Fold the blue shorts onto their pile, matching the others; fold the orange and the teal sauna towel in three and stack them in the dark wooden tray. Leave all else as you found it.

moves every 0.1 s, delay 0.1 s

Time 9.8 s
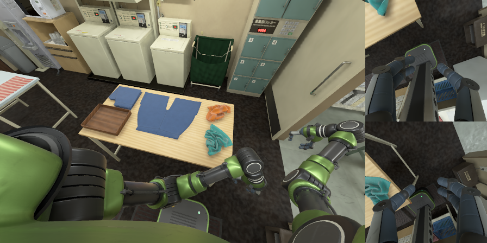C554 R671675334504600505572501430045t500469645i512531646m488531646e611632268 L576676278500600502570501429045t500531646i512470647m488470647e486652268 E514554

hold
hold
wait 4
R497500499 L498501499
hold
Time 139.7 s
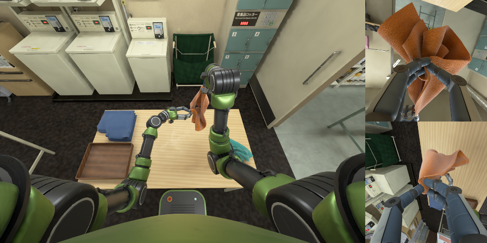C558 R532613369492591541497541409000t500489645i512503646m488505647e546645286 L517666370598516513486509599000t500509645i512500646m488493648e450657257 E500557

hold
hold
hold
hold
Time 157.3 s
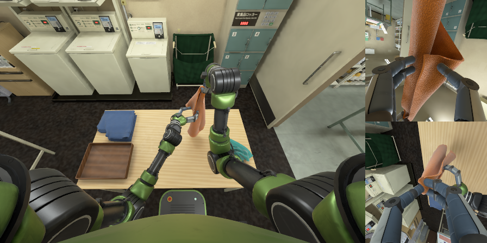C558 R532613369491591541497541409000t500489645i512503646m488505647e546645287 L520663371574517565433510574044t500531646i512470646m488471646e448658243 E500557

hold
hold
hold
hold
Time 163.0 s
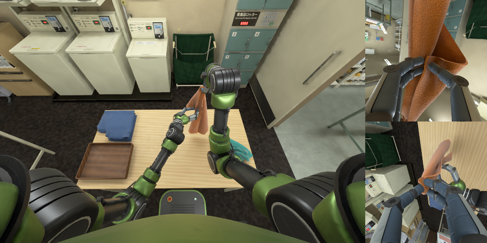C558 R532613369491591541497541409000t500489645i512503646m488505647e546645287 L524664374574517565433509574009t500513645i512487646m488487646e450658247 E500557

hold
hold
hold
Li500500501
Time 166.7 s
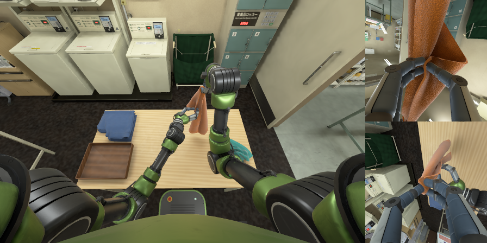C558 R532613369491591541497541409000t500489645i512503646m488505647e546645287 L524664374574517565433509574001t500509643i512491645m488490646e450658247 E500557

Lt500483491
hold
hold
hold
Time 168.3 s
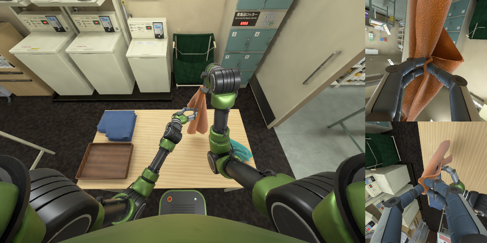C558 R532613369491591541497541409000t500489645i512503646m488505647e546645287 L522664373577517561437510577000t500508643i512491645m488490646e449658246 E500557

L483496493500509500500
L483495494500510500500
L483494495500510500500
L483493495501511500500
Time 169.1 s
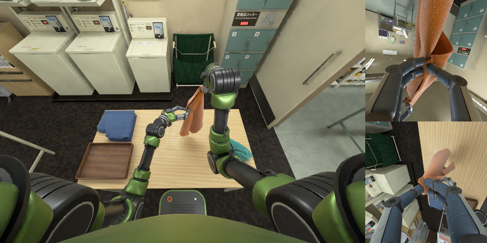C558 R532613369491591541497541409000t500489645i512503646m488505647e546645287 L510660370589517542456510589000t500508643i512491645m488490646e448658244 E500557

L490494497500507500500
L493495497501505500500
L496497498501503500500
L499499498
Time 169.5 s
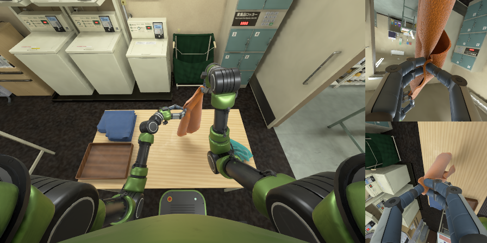C558 R532613369491591541497541409000t500489645i512503646m488505647e546645287 L506657370593517534465510593000t500508643i512491645m488490646e448658246 E500557

hold
hold
hold
hold
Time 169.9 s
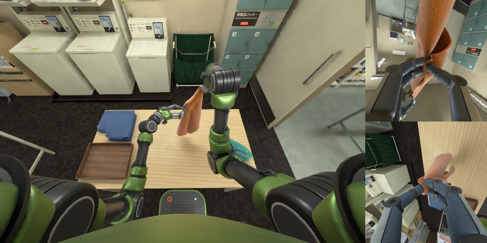C558 R532613369491591541497541409000t500489645i512503646m488505647e546645287 L506657370593517533466509593000t500508643i512491645m488490646e448658246 E500557

hold
L500501499
hold
hold
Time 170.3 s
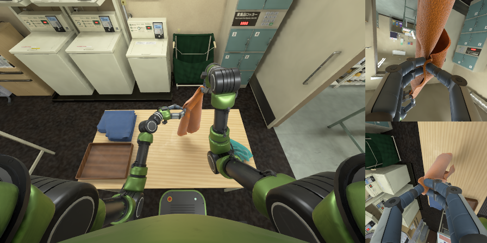C558 R532613369491591541497541409000t500489645i512503646m488505647e546645287 L506657370593517533466509593000t500508643i512491645m488490646e448658246 E500557

hold
hold
hold
hold
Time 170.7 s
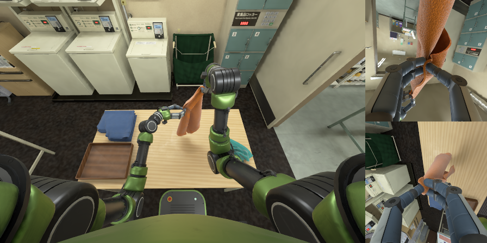C558 R532613369491591541497541409000t500489645i512503646m488505647e546645287 L505657370593517533466509593000t500508643i512491645m488490646e448658246 E500557

hold
hold
hold
hold
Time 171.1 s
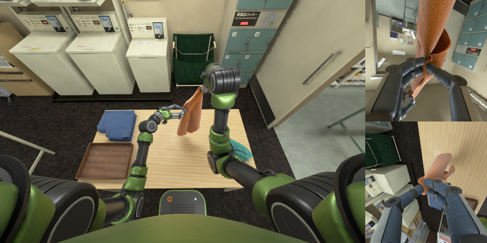C558 R532613369491591541497541409000t500489645i512503646m488505647e546645287 L506657370593517533466509593000t500508643i512491645m488490646e448658246 E500557

hold
hold
hold
hold
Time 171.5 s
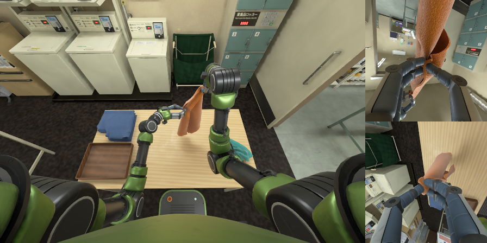C558 R532613369491591541497541409000t500489645i512503646m488505647e546645287 L506657370593517533466509593000t500508643i512491645m488490646e448658246 E500557

hold
hold
hold
hold
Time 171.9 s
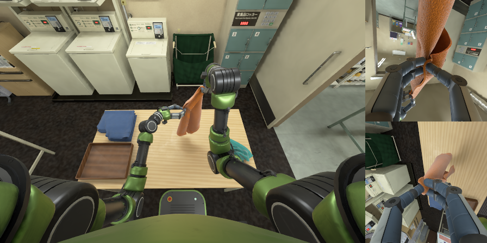C558 R532613369491591541497541409000t500489645i512503646m488505647e546645287 L506657370593517533466509593000t500508643i512491645m488490646e448658246 E500557

hold
hold
hold
hold
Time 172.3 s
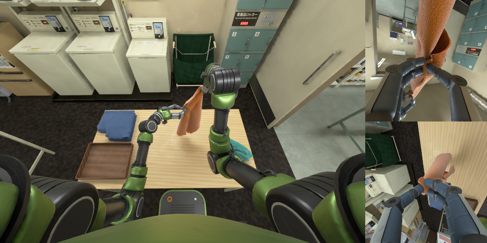C558 R532613369491591541497541409000t500489645i512503646m488505647e546645287 L506657370593517533466509593000t500508643i512491645m488490646e448658246 E500557

hold
hold
hold
hold
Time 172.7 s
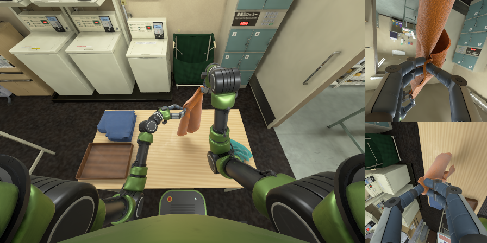C558 R532613369491591541497541409000t500489645i512503646m488505647e546645287 L506657370593517533466509593000t500508643i512491645m488490646e448658246 E500557

hold
hold
hold
hold
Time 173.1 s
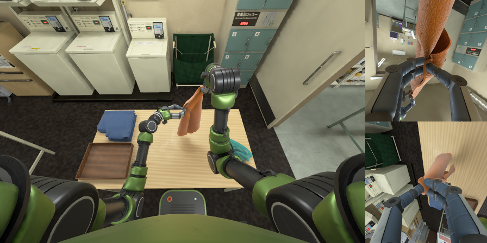C558 R532613369491591541497541409000t500489645i512503646m488505647e546645287 L506657370593517533466509593000t500508643i512491645m488490646e448658246 E500557

hold
hold
hold
hold
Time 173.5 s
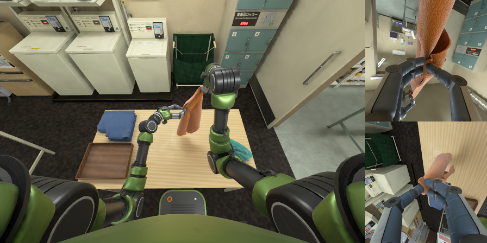C558 R532613369491591541497541409000t500489645i512503646m488505647e546645287 L506657370593517533466509593000t500508643i512491645m488490646e448658246 E500557

hold
hold
hold
hold
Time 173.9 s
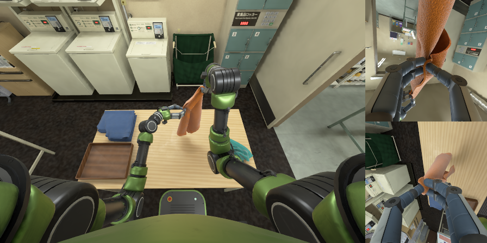C558 R532613369491591541497541409000t500489645i512503646m488505647e546645287 L506657370593517533466509593000t500508643i512491645m488490646e448658246 E500557

hold
hold
Lt500489495i500509496m500510495
Lt500493497i500506498m500507497
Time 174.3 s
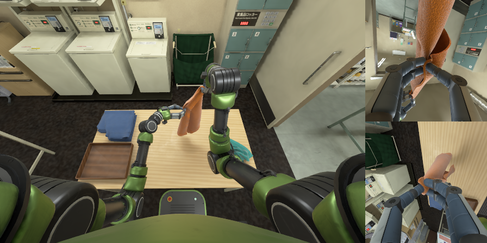C558 R532613369491591541497541409000t500489645i512503646m488505647e546645287 L506657370593517533466509593000t500508643i512491645m488490646e448658246 E500557

Lt500496499i500504499m500505498
Lt500498500i500502500m500503499
Lt500499500i500501499m500502499
Lt500500501i500501500m500501500
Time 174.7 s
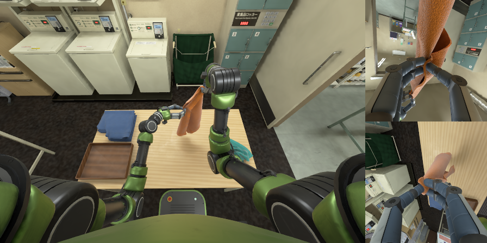C558 R532613369491591541497541409000t500489645i512503646m488505647e546645287 L506657370593517533466509593001t500508644i512490646m488489646e448658246 E500557

hold
Lt500501500i500500501
hold
hold
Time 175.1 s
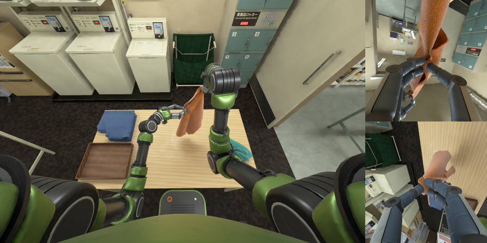C558 R532613369491591541497541409000t500489645i512503646m488505647e546645287 L506657370593517533466509593002t500509644i512490646m488490646e448658246 E500557

Lt500500501
hold
Lm500499501
hold
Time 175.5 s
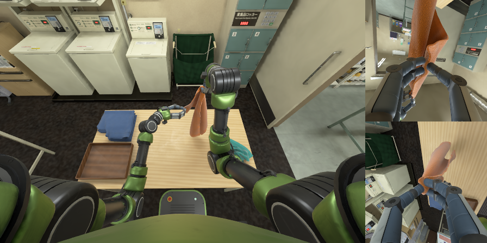C558 R532613369491591541497541409000t500489645i512503646m488505647e546645287 L506657370593517533466509593003t500510645i512490647m488490646e448658246 E500557

Lm500500501
Lm500501500
Lt500499500i500501500
hold
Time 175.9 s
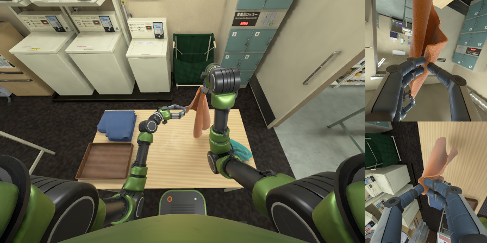C558 R532613369491591541497541409000t500489645i512503646m488505647e546645287 L505657370593517533466509593003t500510645i512490647m488490647e448658246 E500557

hold
Lm500501500
hold
hold
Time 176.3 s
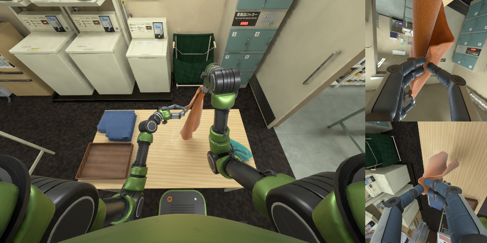C558 R532613369491591541497541409000t500489645i512503646m488505647e546645287 L506657370593517533466509593001t500509645i512491647m488490647e448658246 E500557

Lt500499500i500501500
hold
hold
Lm500501500
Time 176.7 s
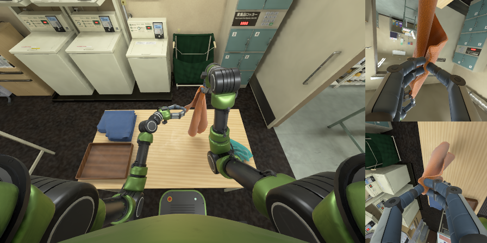C558 R532613369491591541497541409000t500489645i512503646m488505647e546645287 L505657370593517533466509593001t500509645i512491647m488490647e448658246 E500557

hold
hold
Lm500501499
hold
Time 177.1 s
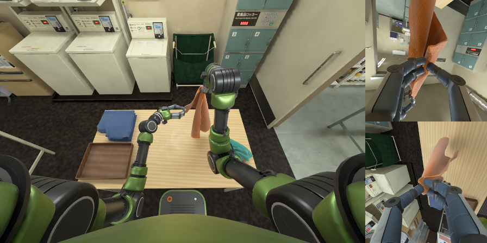C558 R532613369491591541497541409000t500489645i512503646m488505647e546645287 L506657370593517533466509593001t500509645i512491647m488491647e448658246 E500557

Li500501500
Lm500501500
hold
hold
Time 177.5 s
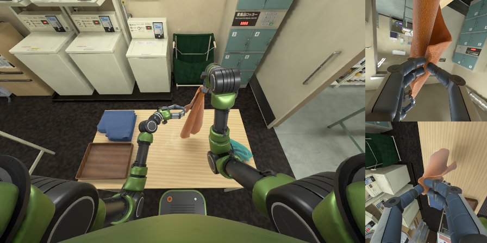C558 R532613369491591541497541409000t500489645i512503646m488505647e546645287 L506657370593517533466509593000t500509645i512491647m488491646e448658246 E500557

hold
Lt500499500
hold
hold
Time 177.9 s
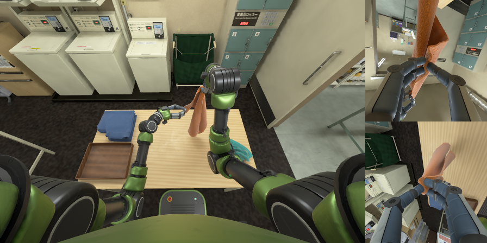C558 R532613369491591541497541409000t500489645i512503646m488505647e546645287 L505657370593517533466509593000t500509646i512491647m488491647e448658246 E500557

Lt500498499i500501499
hold
hold
hold
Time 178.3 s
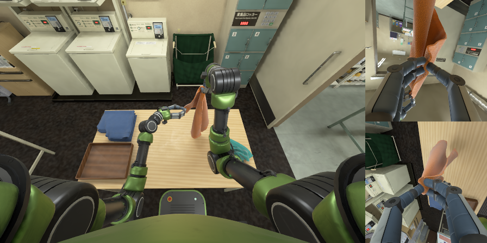C558 R532613369491591541497541409000t500489645i512503646m488505647e546645287 L505657370593517533466509593000t500508645i512491646m488491647e448658246 E500557

hold
hold
hold
hold
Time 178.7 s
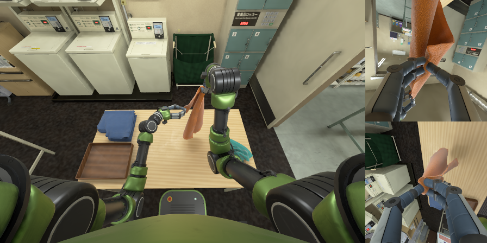C558 R532613369491591541497541409000t500489645i512503646m488505647e546645287 L506657370593517533466509593000t500508645i512491646m488491647e448658246 E500557

hold
Lt500497499i500503499m500503499
Lt500491496i500508497m500508497
Lt500484491i500514494m500513494
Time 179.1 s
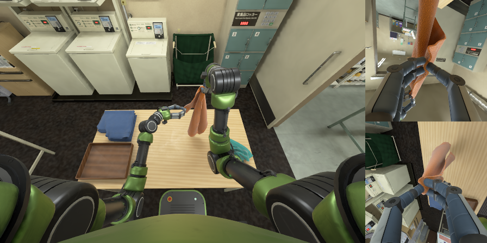C558 R532613369491591541497541409000t500489645i512503646m488505647e546645287 L506657370593517533466509593000t500508645i512492646m488491647e448658246 E500557

Lt500479488i500517492m500517492
hold
hold
hold
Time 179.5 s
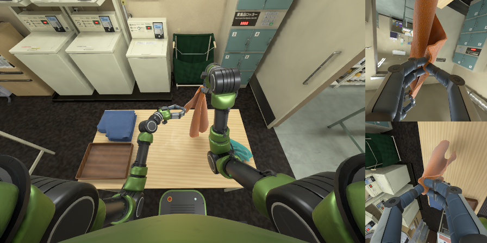C558 R532613369491591541497541409000t500489645i512503646m488505647e546645287 L506657370593517533466509593000t500506644i512494646m488493646e448658246 E500557

hold
L498500498499500502500
L495500498499501505500
L492498498498501508500
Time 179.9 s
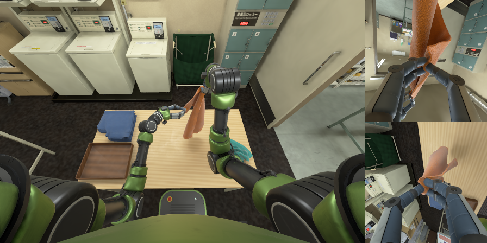C558 R532613369491591541497541409000t500489645i512503646m488505647e546645287 L505657370593518532466509593000t500506644i512494646m488493646e448658246 E500557

L489496499498502511500
L486494499497502514500
L484492499497503517500
L483490498497503518500
